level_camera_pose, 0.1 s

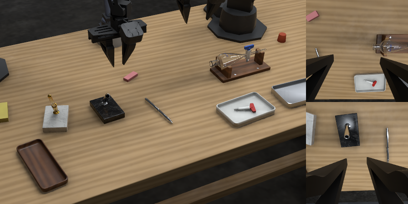R -77 728 1157, 2 100 -8, 89 2 45, 28. L 144 685 1335, -2 100 3, 92 1 38, 66. Camera 905, 1 60 80, 100 -2 0
R481682539502600492589502545028 L536671584498600503592501538066

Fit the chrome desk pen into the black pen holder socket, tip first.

R491687539506599487587502549028 L538671585498600503592501539066
